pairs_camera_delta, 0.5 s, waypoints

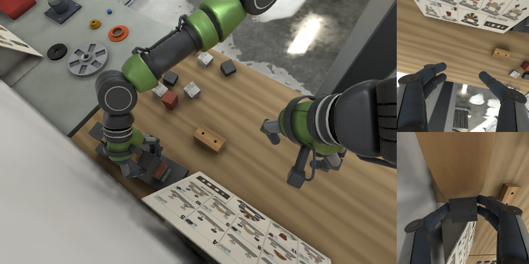R -135 80 637, 28 45 84, 50 -82 27, 42, tips 0 -29 145, 12 30 146, -12 30 147. L 176 29 424, 19 31 93, -86 -41 32, 60, tips 0 39 145, 12 -38 146, -12 -38 147. Base. Camera 739, -13 -41 -91

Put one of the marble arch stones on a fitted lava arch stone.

R: position x=-1 y=+0 z=-1 rotation rx=+0.1 ry=+0.0 rz=+0.0 grip=+15 thumb thumb_x=+0 thumb_y=-9 thumb_z=+1 index index_x=+0 index_y=+7 index_z=+0 middle middle_x=+0 middle_y=+7 middle_z=+0 | L: position x=+1 y=+0 z=+0 rotation rx=+0.2 ry=+0.3 rz=+0.4 grip=-1 thumb thumb_x=+0 thumb_y=+0 thumb_z=+0 index index_x=+0 index_y=+0 index_z=+0 middle middle_x=+0 middle_y=+0 middle_z=+0 | base forward=+0 left=+0 turn_left=+0.0
